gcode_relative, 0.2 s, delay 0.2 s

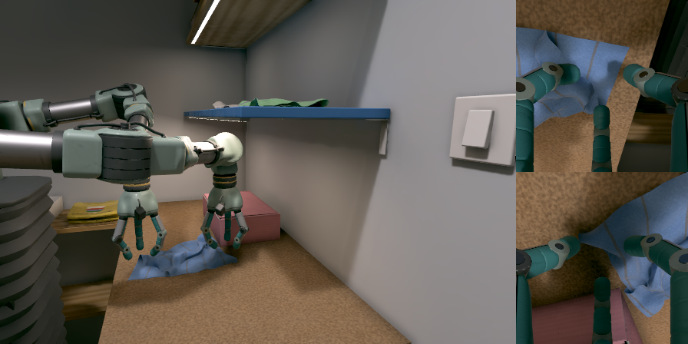R 630 -16 62, 2 3 -100, -65 76 2, 47, tips 0 -32 147, 27 16 147, -27 16 147. L 419 -17 66, 0 0 -100, -82 -57 0, 47, tips 0 31 147, 27 -16 147, -27 -16 147. Base. Camera 458 -804 385, 31 94 -17, 95 -31 1

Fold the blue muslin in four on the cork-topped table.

T1 G91 G1 X12.5 Y-0.1 Z-5.8 A-0.1 B-2.5 C-0.1 S47.3
T2 G91 G1 X0.0 Y0.0 Z0.0 A0.0 B0.0 C0.0 S47.0
